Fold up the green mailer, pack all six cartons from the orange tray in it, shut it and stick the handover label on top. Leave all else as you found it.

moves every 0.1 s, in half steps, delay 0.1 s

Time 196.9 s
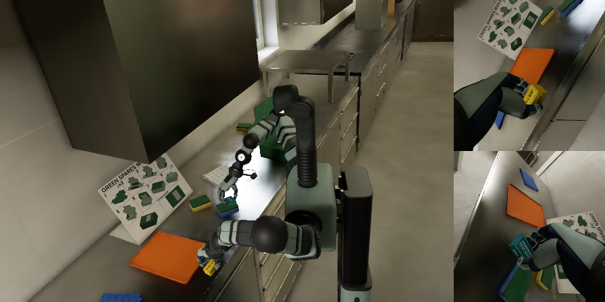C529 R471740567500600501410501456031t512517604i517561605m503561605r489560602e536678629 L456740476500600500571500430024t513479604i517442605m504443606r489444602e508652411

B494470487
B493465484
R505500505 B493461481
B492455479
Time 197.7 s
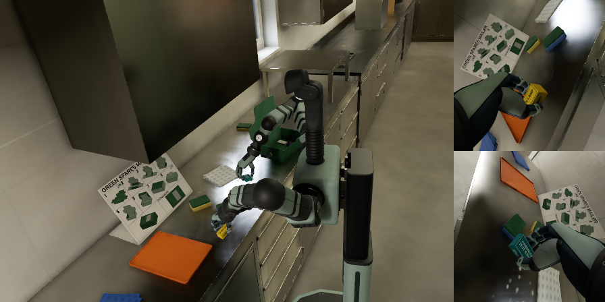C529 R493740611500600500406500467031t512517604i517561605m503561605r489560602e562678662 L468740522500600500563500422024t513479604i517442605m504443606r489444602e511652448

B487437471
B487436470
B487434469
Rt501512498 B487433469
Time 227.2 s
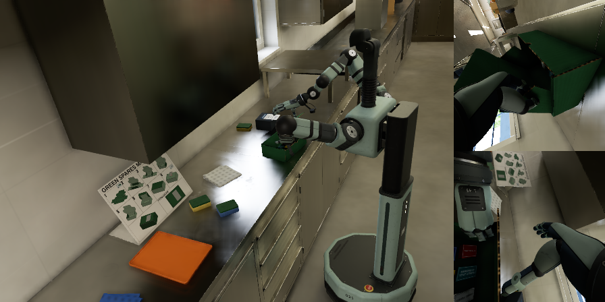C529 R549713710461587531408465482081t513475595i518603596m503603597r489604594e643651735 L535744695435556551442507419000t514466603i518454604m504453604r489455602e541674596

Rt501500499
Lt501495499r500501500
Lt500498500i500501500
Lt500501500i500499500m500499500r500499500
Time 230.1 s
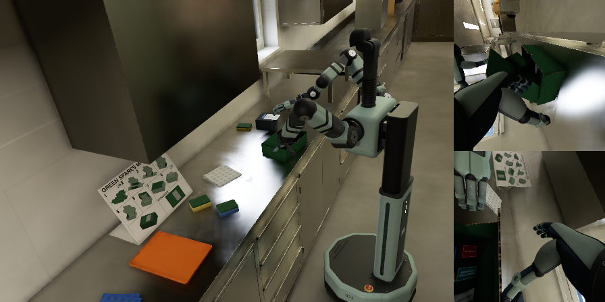C529 R549714710461587531408465482081t512470590i518603596m503603597r489604594e643651735 L535740672447574542443506418070t513502604i518419606m504420605r489419602e559653587

Rt500499499 L498498492500500500500
hold
hold
hold
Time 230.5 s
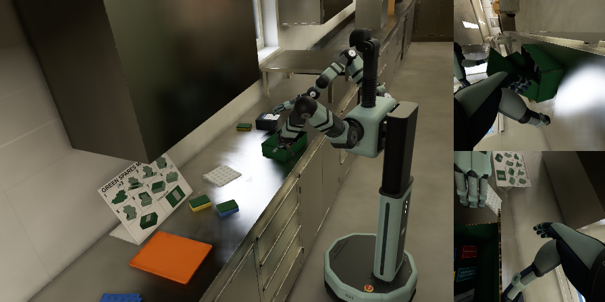C529 R549714710461587531408465482081t511469589i518603596m503603597r489604594e643651735 L534740670447574541444506418070t513502604i518419606m504420605r489419602e560652589

hold
hold
L501500502
L501500504
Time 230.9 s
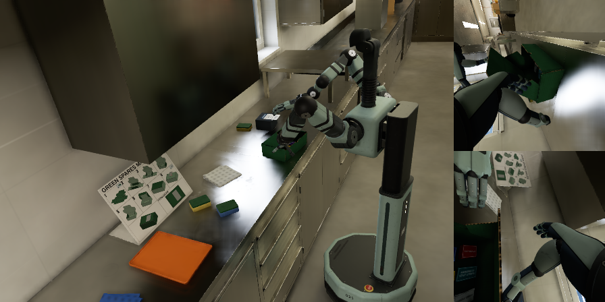C529 R549714710461587531408465482081t511469589i518603596m503603597r489604594e643651735 L534740670447574541444506418070t513502604i518419606m504420605r489419602e560652589

Rt501500499
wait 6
Rt500499499
hold
hold
hold
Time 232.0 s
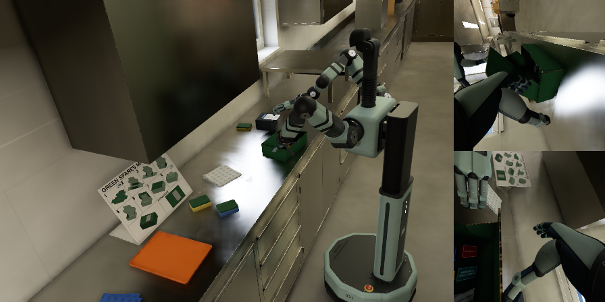C529 R549714710461586531408465482081t511469588i518603596m503603597r489604594e643651735 L534740671447574541444506418070t513502604i518419606m504420605r489419602e560652589

Rt500499499
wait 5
Rt500498499
hold
hold
hold
Rt501499499
hold
R512510497 L489498511496500495500t500502500i500498500m500497500r500498500
R530542490498502501500e490512507 L455494539487500485500t500506500i500495500m500494500r500494500
R542568486e479518506 L429492567481502478500t500509499i500492499m500491500r500491500
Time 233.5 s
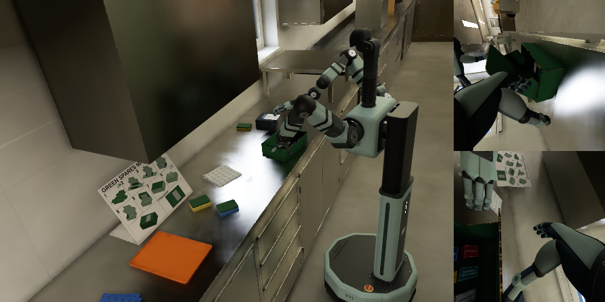C529 R550716709460586531408464482081t511469588i518603596m503603597r489604594e643651735 L531740673450577540444506417072t513503604i518418606m504418605r489418602e559652590

R539576485e468518498 L421492580480502474500t500510497i500491497m500490498r501490498
R531574483e460520490 L420490578480500474500
R526574482e455528488 L421490574480500474500
R526574480502500501500e450534485 L441492572481500476500t500499500i500498499m500500501r499500500
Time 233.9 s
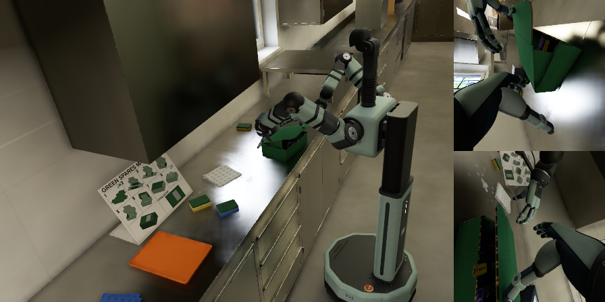C529 R558732706461587531408465483081t512469588i518603596m503603597r489604594e637655735 L513739689466590527444504417081t513514602i518411604m504408603r490407601e551654610

R528570480503500503500 L493502572485500483500t500503499i500494497m500497499r500497499
R528552482504500505500 L539510572490502488500t500506497i500490495m500494497r500494496
R522526488 L555512572490502488500t498508496i500486493m500492495r500492495
L557512569490502488500t498506496i500488493
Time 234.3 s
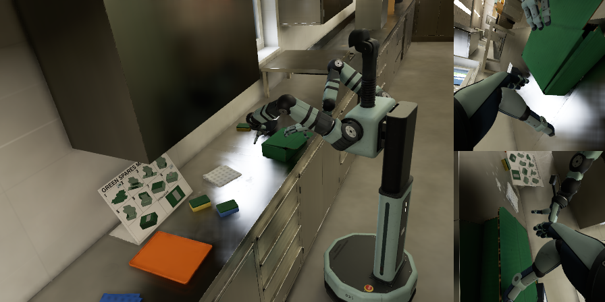C529 R562746702459585533409463482081t511469588i518603596m503603597r489604594e626660729 L514740705480596517443502418081t513517600i518407603m503404602r490403599e546662626

L553514572490502488500t500503498i500492495
L551516571489502489500i500495496
L551516571489502489500
L548522561490502488500i500497497
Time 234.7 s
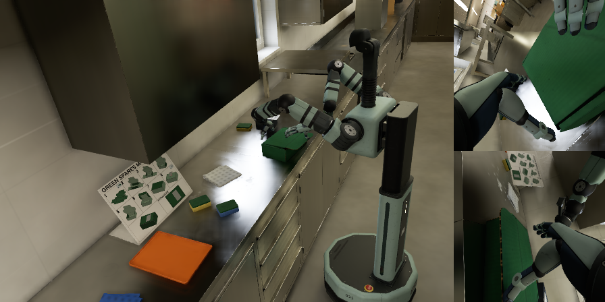C529 R563746702459585533409463482081t511469588i518603596m503603597r489604594e625661728 L525744720489599508442500418081t512521598i518401599m503399599r489399596e548667640

L536538534496502493500i500497497
R502504499501500504500 L524542510497502497500
R501514498504500507500 L511524501
R502522499507500509500
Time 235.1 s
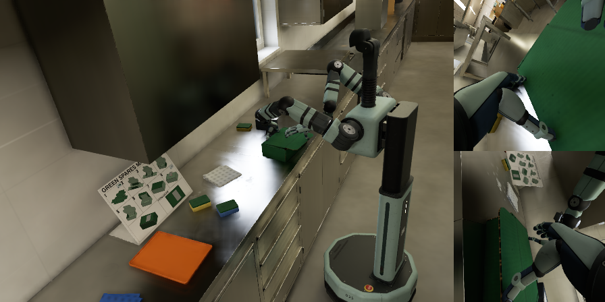C529 R563746702458584534409461482081t512469588i518603596m503603597r489604594e624661727 L532751727494600504441500419081t512521598i517400599m503399599r489399596e548674649

R502526499507500509500 L501506498500500500500i501497496
R501526502507502509500 Li501496495
R499524504507500510500 L502504499t500500499
R499526504507500510500 L500500500i500500498
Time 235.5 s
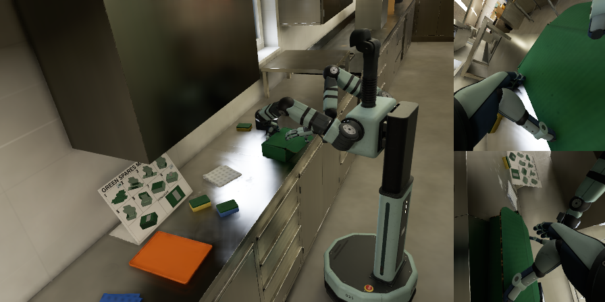C529 R562751702453580538412457480081t510469588i518603596m503603597r489604594e617666721 L532751727495600505441501419081t512522597i518398596m503399598r489399596e548674649

R500524506507500510500 L495492505i500502502
R501520502505500509500t503499500e464540454 L485488514t501497501i500499499m500501500
R502510501502500508500 L468494528t500493504i500501501m500503501
R502504501 L463512531t500488505i500503501m500504501
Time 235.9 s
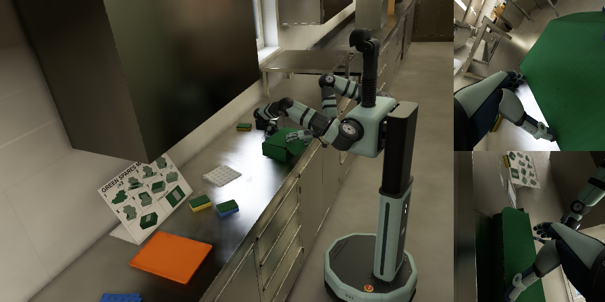C529 R562755702449575542414454478081t510469588i518603596m503603597r489604594e610673712 L529749729495600505441500419081t513521597i518398595m504399599r489399596e548675650

L482536517t500489505i500504502
Rt502499499 L501540504t500492503
Rt501499499 L505520496t500510496i500498500m500497499
L505502496i500499501
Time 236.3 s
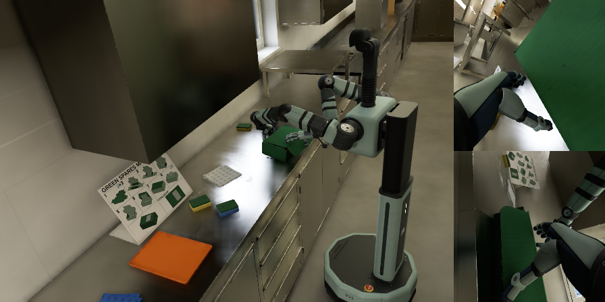C529 R562755702448575542414453478081t511469588i518603596m503603597r489604594e608674710 L525756733495600504441500419081t513509602i518401597m504403600r489399596e547685655

hold
Rt503499499
hold
hold
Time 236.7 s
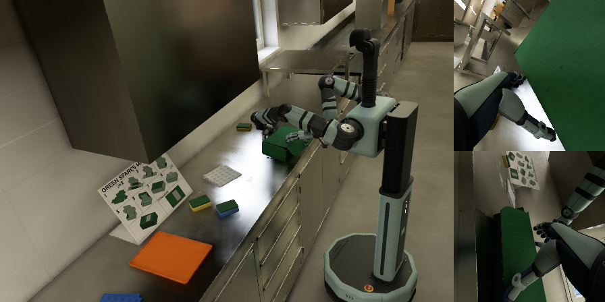C529 R562755702448575542415453478081t511469588i518603596m503603597r489604594e608674710 L525756732494600504441500419081t513521597i518400598m504400599r489399596e547685655

L502500499
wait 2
L501498498
hold
Rt503500499 L502498499
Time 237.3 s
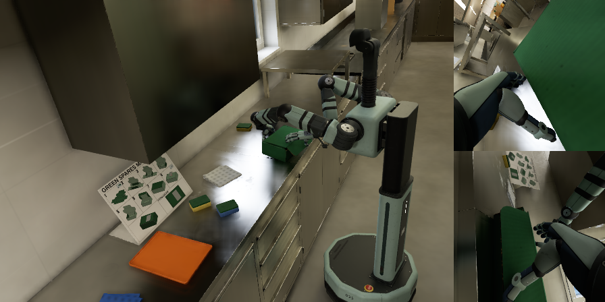C529 R562755702448575542415453478081t511469588i518603596m503603597r489604594e608674710 L525757732494600504441500419081t513522597i518400598m504400599r489399596e547685654

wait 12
Rt503499500
hold
hold
hold
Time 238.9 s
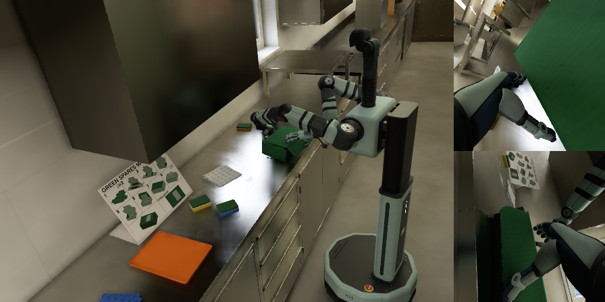C529 R562755702448575542415453478081t512469588i518603596m503603597r489604594e608674710 L525756732494600504441500419081t513522597i518400598m504400599r489399596e547685655

Rt501500499
Rt500500499
Rt501500499
Rt502500499
hold
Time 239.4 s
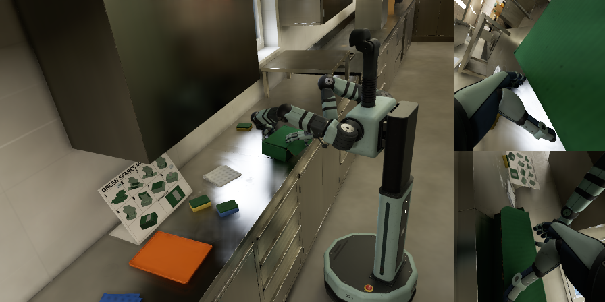C529 R562755702448575542415453478081t510469588i518603596m503603597r489604594e608674710 L525756732494600504441500419081t513522597i518400598m504400599r489399596e547685655

Rt503500500
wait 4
Rt503500500
hold
hold
hold
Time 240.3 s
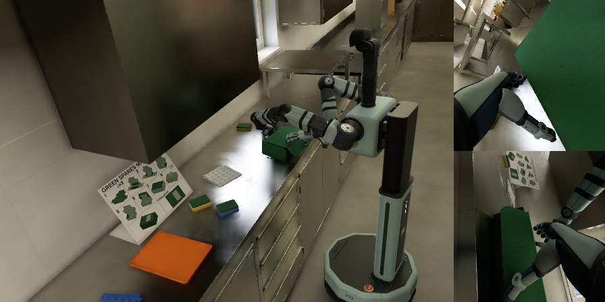C529 R562755702448574542415453478081t511469588i518603596m503603597r489604594e608674710 L525756732494600504441500419081t513522597i518400598m504400599r489399596e547685655

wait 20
Rt502500501
R499502502 L501500502 B499500500
R495502505 L495500505 B496500500
R491500511 L492498508 B493500500
R489500511t503500500 L491496511 B491500500
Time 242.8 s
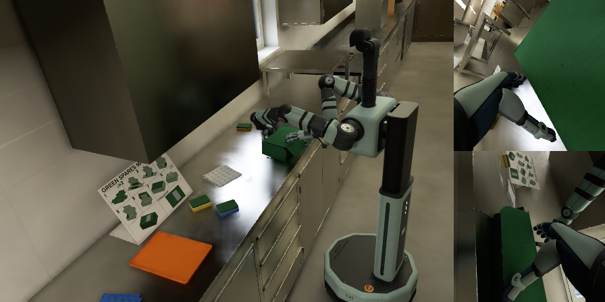C529 R561755703448575542415453478081t511469588i518603596m503603597r489604594e609674711 L524757732494600504441500419081t513522597i518400598m504400599r489399596e547686655

R489500511 L491498511 B490500500
R491502511 L491500511 B490500500
R490500509 L490500509 B492500500
R495500504 L493498506 B495500500
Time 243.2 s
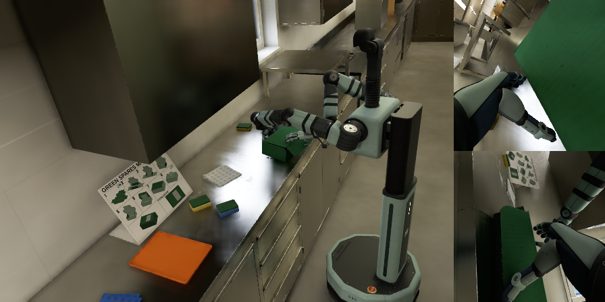C529 R562755703448574542415453478081t512469588i518603596m503603597r489604594e616669711 L525756732494600504441500419081t513522597i518400598m504400599r489399596e551691655

R499502502
hold
R502502499
hold
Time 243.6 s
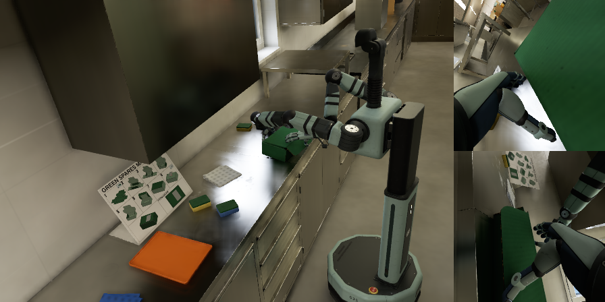C529 R561755703448574542415453478081t512469588i518603596m503603597r489604594e618667709 L525756732494600504441500419081t513522597i518400598m504400599r489399596e552694655

Rt501500500
hold
hold
R504500499500500500500
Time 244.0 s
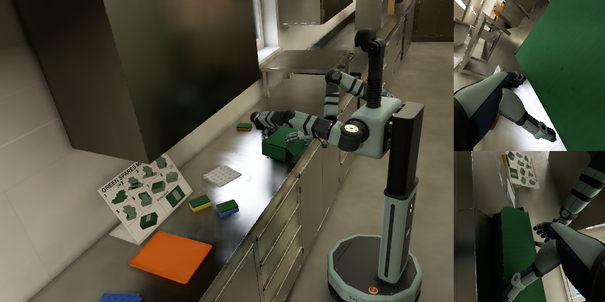C529 R561755703448574542415453478081t512469588i518603596m503603597r489604594e618667709 L525756732494600504441500419081t513522597i518400598m504400599r489399596e552694655

hold
hold
Rt501501500
hold
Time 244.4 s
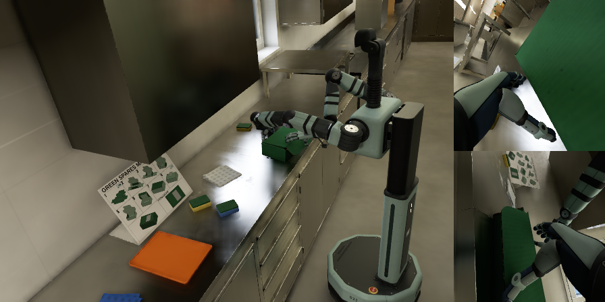C529 R561755703448575542414453478081t511469588i518603596m503603597r489604594e618667709 L524756732494600504441500419081t513522597i518400598m504400599r489399596e552694655

R503502497
R503502495e497510511 L503500497
R509508493501498502500t502500500e494522524 L506502492
R520516488499496502500t503499500e492540540 L515502486500498500500
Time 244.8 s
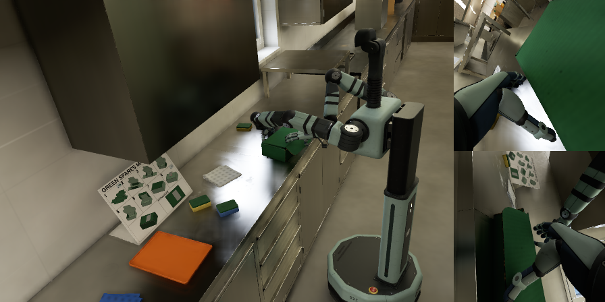C529 R561755702448575542414453478081t510470588i518603596m503603597r489604594e618667710 L525757732494600504441500419081t513522597i518400598m504400599r489399596e552694655

R522524490499496502500e489552542 L519500484500496500500
R515528494t502498500e490544530 L514500490
R506512498t500503504e498510509
R502478501t499503503i502494504m500498501r500497502
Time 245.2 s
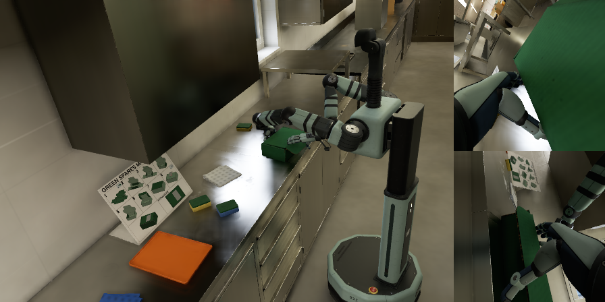C529 R564759701447574540415452476081t513469589i515607593m503604597r489604594e616676718 L527757730494600504443500418081t512522597i517400598m504400599r489399596e552688652

R497452503t499504503i502492504r500494504
R490442507502500499500t498504502i501494503 Lt501500500i502499499
R481446516i500496502
R471456523 Lt503500500
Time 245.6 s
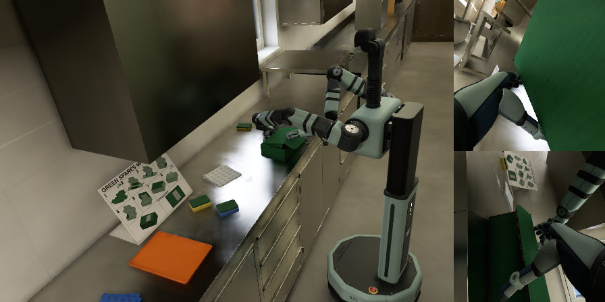C529 R562750703447574541415452477081t516470590i517603595m503602598r489598598e621666716 L526757730494600504443500418081t510521597i514401598m504400599r489399596e551689652

R464466527
R460476530t495504503i502493504 Lt506501499
R459486530i504491506 Lt507502499
R457494533t493503502i505490507 Lt508502499i506498499
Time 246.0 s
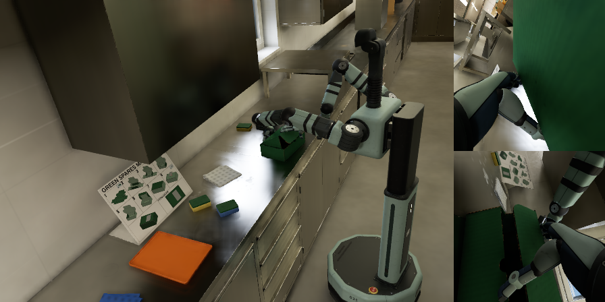C529 R555742708446574540416450477081t518470591i514609591m503602598r489598598e628656715 L526757730495600504444500417081t509520597i513401597m503400599r489399596e551689652

R464498529503498495500t492502501i505489507 Li507498499
R483498515t497505503i501495503m500498501r500499501 Lt507502499i507498499
R497498505t499505504i498499500 Li507498500
Rt501507504m500498501 Lt505501499
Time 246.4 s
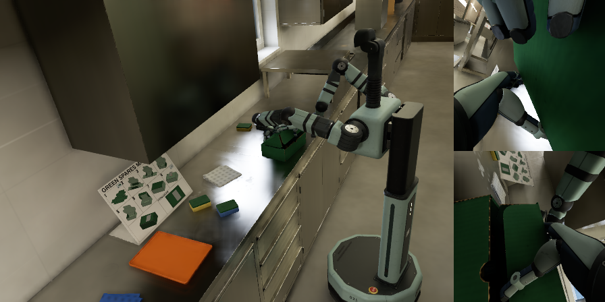C529 R549742713447574540415452477081t515471591i518599598m503601598r489597598e629656716 L526758730495600504443500418081t514522597i518400597m504400599r489399596e551689652

Rt500506504i498500500r500498501 Lt505501499
Rm500499501 Lt503501500
Lt502501500i502500500
Lt501501500i501500500
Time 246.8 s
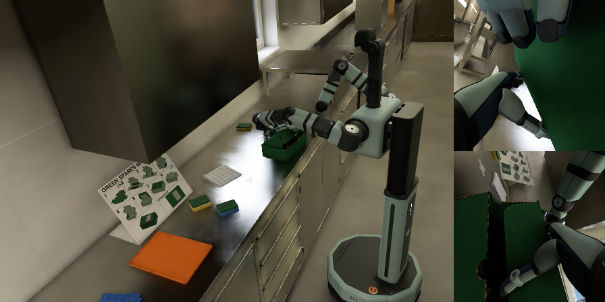C529 R549742713447574541415453476081t517474594i516600597m503599599r489595599e629656716 L527757730494600504443500418081t516522597i522399597m504400599r489399596e551688652

Rt499504502i500498501m500499500r500499500 Lt500501500
R499498498502498499500t499504502m500498500r500499501
R500502492507492496500t499504502i500496502m500497501r500497501 Lt499500500i499500500
R502506483512482490500t497500500i500497502m500498501r500498501
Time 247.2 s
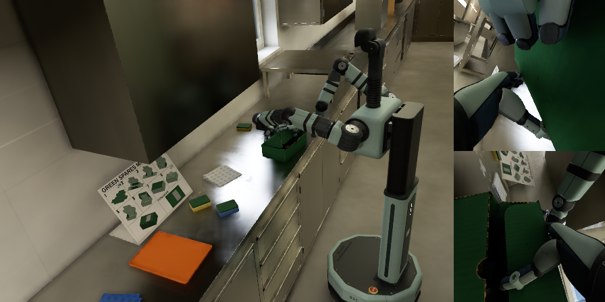C529 R549742713447574541415453475081t518479596i516599598m503598600r490595600e629656716 L527757730494600504443500418081t515523597i522399598m504400599r489399596e551688652

R505510482513478486500t496498499i501498501m500500501 Lt499499500
R507512488510480485500t494497499i502499501 Lt499499500i498500500
R510512493508484485500t494497498 Lt499499500
R515512494505484486500i503500501 Lt499500500i498500499
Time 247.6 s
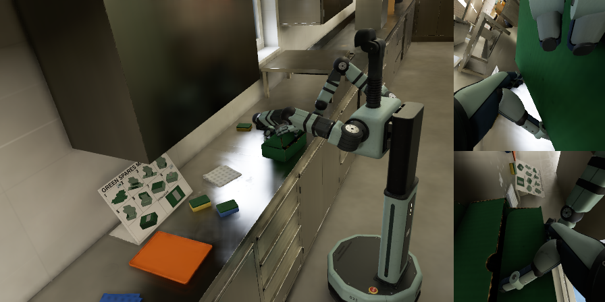C529 R550745710449577539415464460081t518476596i515597599m503597601r490593601e629655714 L527757730494600504443500418081t514522597i519400598m504400599r489399596e551688652

R516512491504484484500t495501500i503505497m500506496r500511493 Lt499500500
R516510489505484486500 Li499500499
R510506491504488491500t497502501
hold
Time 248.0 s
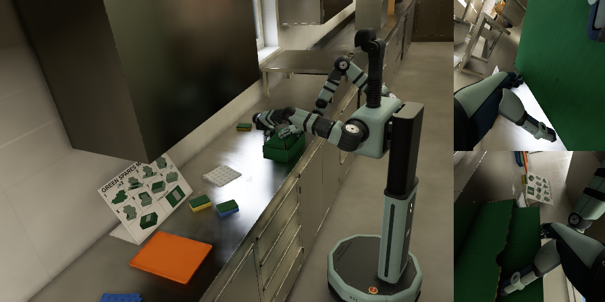C529 R553747708453580536417474451081t515475595i514602596m503602597r490602595e631654714 L527757730494600504443500418081t513522597i517401597m504400599r489399596e551688652

Li501499500
hold
Li502499500
R501502502493492491500 Li502499500
R502506506485484483500
R505512505482490480500 Li503499500
